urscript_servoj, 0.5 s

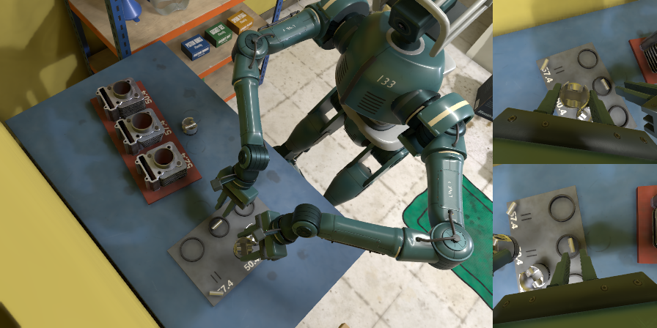R joints 91 0 -104 67 -105 63 60, 581 76 871, 41 11 -91, 25 -97 -1, 20. L joints 92 50 -100 97 -107 49 31, 592 204 909, 53 -23 -81, -40 -92 0, 51. Torso joints 346. Base. Camera 834 380 1866, -34 -35 -87, -85 51 13
servoj([1.5922, -0.0035, -1.8195, 1.1701, -1.8327, 1.0929, 1.0445]) # right
rq_move(209) # right
servoj([1.6043, 0.8733, -1.7510, 1.6916, -1.8747, 0.8595, 0.5360]) # left
rq_move(136) # left
set_torso([0.346])
set_base([0.000, 0.000, 0.0000])

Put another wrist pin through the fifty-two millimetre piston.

servoj([1.5643, -0.0899, -1.8087, 1.0441, -1.8171, 1.0841, 0.9811]) # right
rq_move(216) # right
servoj([1.5593, 0.9969, -1.6255, 1.5752, -1.2435, 0.9843, -0.6077]) # left
rq_move(158) # left
set_torso([0.350])
